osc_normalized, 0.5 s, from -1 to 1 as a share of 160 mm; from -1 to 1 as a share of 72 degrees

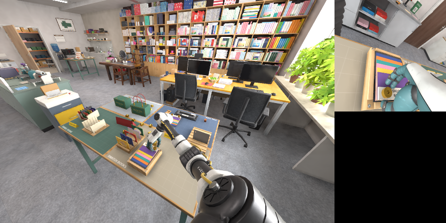R 484 -386 78, 0 0 -100, 21 98 0, 34, tips 15 22 124, 24 71 125, 6 71 125, -9 40 66, -21 39 59. Base. Head -46 32. Camera 56 -70 712, 59 -60 -54, -72 -70 0

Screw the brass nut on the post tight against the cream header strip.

[-0.005, 0.005, 0.003, 0.004, 0.003, 0.117, 0.30, 0.000, 0.000, 0.000, 0.000, 0.000, 0.000, 0.000, 0.000, 0.000, 0.000, 0.000, 0.000, 0.000, 0.000, 0.000, 0.000, 0.000, 0.000, 0.000, 0.000]
